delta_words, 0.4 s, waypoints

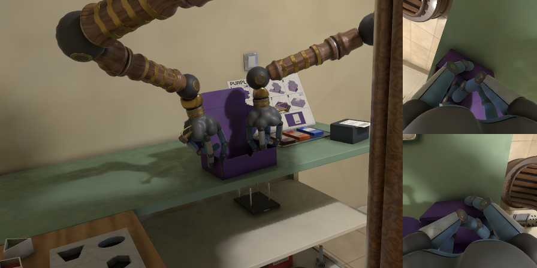R 218 409 1219, 10 99 3, -38 7 -92, 0, tips 0 42 119, 4 -8 177, 4 30 180, -27 -1 181. L 2 399 1128, 21 97 9, -95 22 -22, 0, tips 0 -35 122, 9 8 178, -1 -30 182, -34 -14 183. Base. Camera 1299, -2 25 97, 100 9 0

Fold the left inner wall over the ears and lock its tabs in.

R right 2 down 1 tipaway 0t500494502i497501499m503503501r502495500 L left 3 down 1 tipnear 1 cw 11 tipleft 6t500500499i489490494m500499500r509517497
